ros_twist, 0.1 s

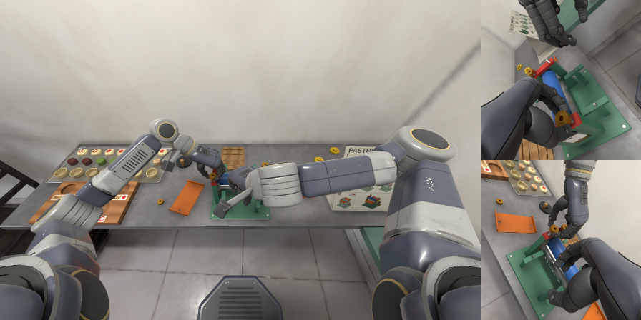R 360 0 1091, 3 -2 -100, 86 50 1, 38, tips 15 20 124, 24 72 125, 6 73 125, -10 40 66, -21 39 60. L 468 105 1038, 2 0 -100, -1 100 0, 19, tips 14 -29 124, 23 -62 125, 5 -63 126, -10 -43 56, -22 -42 51. Base. Head 0 48. Camera 113 1 1528, 67 0 -75, 0 -100 0

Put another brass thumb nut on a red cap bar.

right_twist: {linear: {x: 0.000, y: 0.000, z: 0.000}, angular: {x: 0.00, y: 0.00, z: 0.00}}
right_gripper: {position: 0.038}
right_thumb: {thumb_x: 0.000, thumb_y: 0.000, thumb_z: 0.000}
right_index: {index_x: 0.000, index_y: 0.000, index_z: 0.000}
right_middle: {middle_x: 0.000, middle_y: 0.000, middle_z: 0.000}
right_ring: {ring_x: 0.000, ring_y: 0.000, ring_z: 0.000}
right_little: {little_x: 0.000, little_y: 0.000, little_z: 0.000}
left_twist: {linear: {x: 0.002, y: 0.002, z: -0.024}, angular: {x: 0.00, y: 0.00, z: 0.00}}
left_gripper: {position: 0.003}
left_thumb: {thumb_x: 0.000, thumb_y: 0.000, thumb_z: 0.000}
left_index: {index_x: 0.000, index_y: 0.000, index_z: 0.000}
left_middle: {middle_x: 0.000, middle_y: 0.000, middle_z: 0.000}
left_ring: {ring_x: 0.000, ring_y: 0.000, ring_z: 0.000}
left_little: {little_x: 0.000, little_y: 0.000, little_z: 0.000}
cmd_vel: {linear: {x: 0.000, y: 0.000}, angular: {z: 0.00}}
head: {pan: 0.00, tilt: 0.00}
